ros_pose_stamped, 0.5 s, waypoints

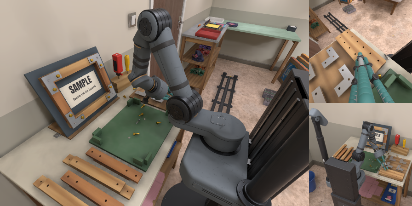R 332 -235 40, -38 -67 -64, -91 15 38, 16. Base. Camera 124 487 582, 32 -72 -62, -89 -46 7
pose: {position: {x: 0.3321, y: -0.2347, z: 0.0397}, orientation: {x: 0.642, y: -0.640, z: 0.112, w: 0.408}}
gripper: {position: 0.0158}
base: {forward: 0.0000, left: 0.0000, turn_left: 0.000}

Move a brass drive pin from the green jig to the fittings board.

pose: {position: {x: 0.3322, y: -0.2347, z: 0.0397}, orientation: {x: 0.642, y: -0.640, z: 0.112, w: 0.408}}
gripper: {position: 0.0312}
